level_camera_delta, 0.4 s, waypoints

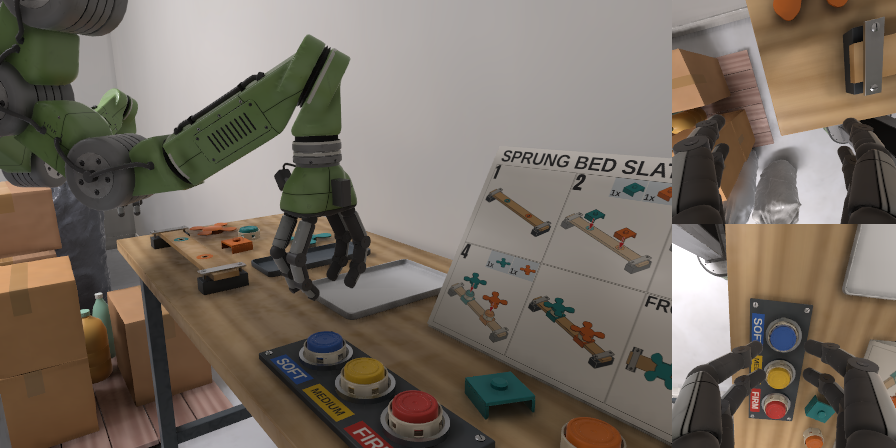R -24 227 628, 1 100 0, 77 0 64, 45, tips 19 -31 147, 18 30 146, -18 30 147, -18 -30 147. L -548 259 1324, 0 100 0, 31 0 -95, 126, tips 18 74 147, 18 -74 147, -18 -74 147, -18 74 147. Base. Camera 347, -1 24 97, 100 3 0

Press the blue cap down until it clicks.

R500482500499500499501t500500500i500500500m500501499r500499499 L501501500501499500500 B499500500
